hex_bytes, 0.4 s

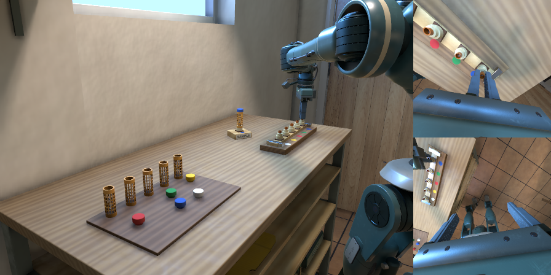R 661 16 1157, 0 100 0, 100 0 9, 110. L 410 313 1345, 1 100 0, 9 -1 100, 11. Base. Camera 392, 0 29 96, 100 0 0

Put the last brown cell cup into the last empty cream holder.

800800800800800800000807802805800800800E8E800800800
